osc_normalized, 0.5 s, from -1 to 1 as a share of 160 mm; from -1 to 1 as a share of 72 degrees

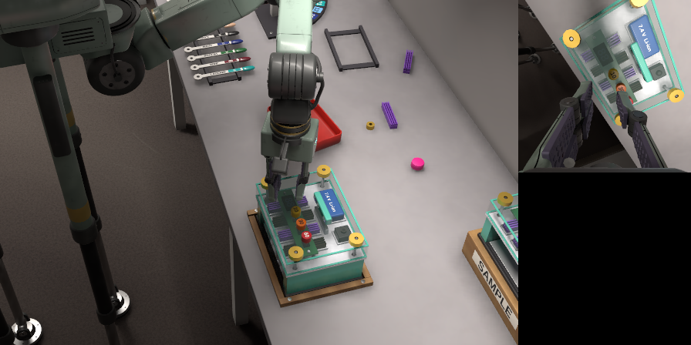R 460 -376 188, 0 0 -100, 87 -50 0, 30. Base. Camera 164 -1179 1135, 20 65 -73, 96 -29 0

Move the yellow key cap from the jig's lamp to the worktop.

[0.104, 0.024, -0.185, 0.000, 0.000, -0.007, 0.50, 0.000, 0.000, 0.000]
